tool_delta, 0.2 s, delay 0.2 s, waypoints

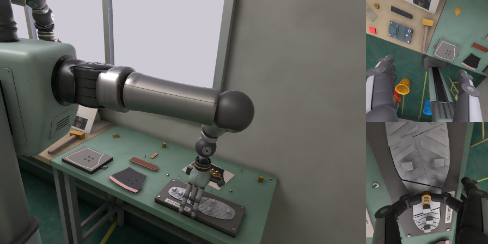R 107 673 740, -5 100 -9, -45 -10 -89, 15, tips 0 -18 129, 23 77 145, 0 14 130, -23 89 140. L -552 306 1068, 0 100 0, 98 0 -19, 126, tips 0 76 145, 23 -74 147, 0 -74 147, -23 -74 147. Base. Camera 701, 3 42 91, 100 -8 0

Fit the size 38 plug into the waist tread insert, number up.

R498500501499501501485t500516491i500501500m500476483r500500500 L500499500500500500500 B500500500
